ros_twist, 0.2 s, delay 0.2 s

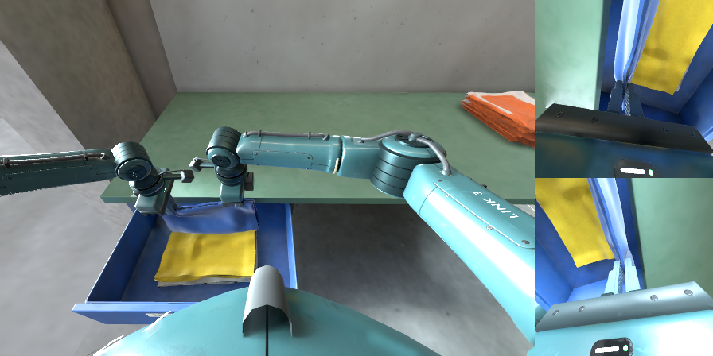R 466 76 841, 18 -1 -98, 98 -1 18, 7. L 462 267 810, 17 0 -98, -98 1 -17, 7. Base. Head 0 45. Camera 111 0 1285, 71 0 -71, 0 -100 0

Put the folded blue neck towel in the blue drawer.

right_twist: {linear: {x: -0.054, y: 0.001, z: -0.058}, angular: {x: -0.04, y: -0.07, z: -0.01}}
right_gripper: {position: 0.005}
left_twist: {linear: {x: -0.049, y: -0.001, z: -0.049}, angular: {x: -0.01, y: -0.08, z: 0.00}}
left_gripper: {position: 0.006}
cmd_vel: {linear: {x: 0.000, y: 0.000}, angular: {z: 0.00}}
head: {pan: 0.00, tilt: 0.00}
